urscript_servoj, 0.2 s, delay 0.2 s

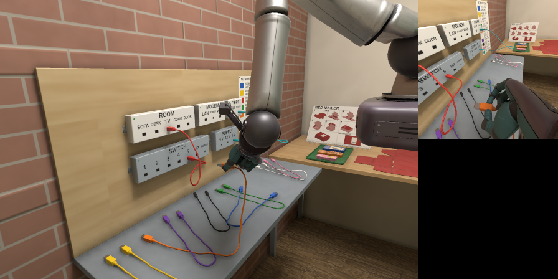R joints -28 60 24 112 88 -72 42, 457 174 1028, 65 6 -76, 9 -100 0, 3, tips 16 34 107, 19 59 110, 6 45 63, -10 43 56, -22 42 51. Torso joints 908. Base. Camera 79 723 1278, 61 -76 -24, -79 -62 -4
servoj([-0.4824, 1.0449, 0.4116, 1.9533, 1.5402, -1.2612, 0.7351])
rq_move(248)
set_thumb([0.016, 0.034, 0.107])
set_index([0.019, 0.059, 0.110])
set_middle([0.006, 0.045, 0.063])
set_ring([-0.010, 0.043, 0.056])
set_little([-0.022, 0.042, 0.051])
set_torso([0.908])
set_base([0.000, 0.000, 0.0000])

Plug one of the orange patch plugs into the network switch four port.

servoj([-0.3328, 0.9965, 0.3336, 1.8606, 1.4663, -1.1492, 0.5593])
rq_move(255)
set_thumb([0.021, 0.061, 0.087])
set_index([0.025, 0.031, 0.087])
set_middle([0.006, 0.044, 0.063])
set_little([-0.021, 0.041, 0.051])
